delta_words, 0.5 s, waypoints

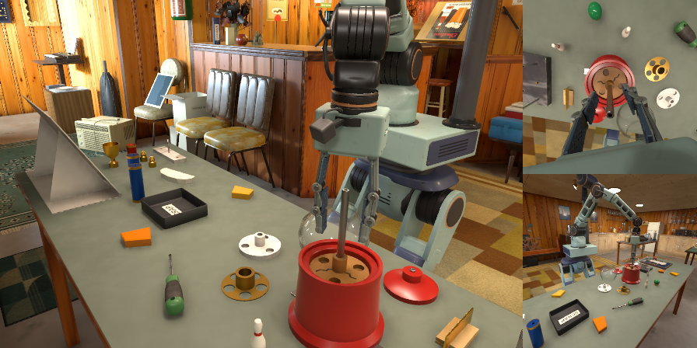R 128 292 546, -1 100 1, -91 -1 41, 55. Base. Camera 486, 0 36 93, 100 0 0

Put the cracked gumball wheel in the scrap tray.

R down 56 tipaway 0 B500500500
